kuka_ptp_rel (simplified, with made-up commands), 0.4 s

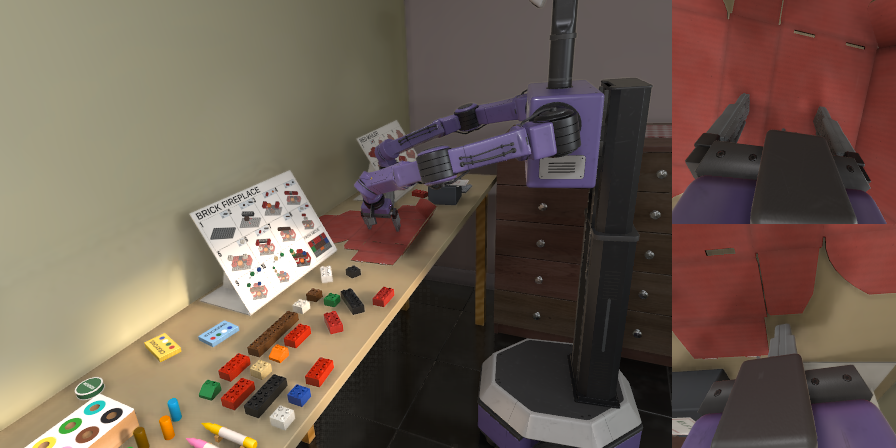R joints 79 31 84 65 -67 -91 -29, 604 -206 25, -1 1 -100, 100 1 -1, 0. L joints 79 19 76 62 -45 -63 -48, 580 10 20, -5 -50 -86, -100 10 0, 94. Torso joints 738. Base. Camera 167 1484 624, 35 -87 -36, -94 -33 -10

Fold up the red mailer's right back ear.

R: PTP_REL {A1 -0.60, A2 -0.79, A3 -0.28, A4 -1.53, A5 -0.37, A6 0.82, A7 -1.06}
L: PTP_REL {A1 -0.01, A2 -0.07, A3 -0.01, A4 -0.08, A5 0.00, A6 -0.01, A7 0.00}
L: GRIP(94.0)
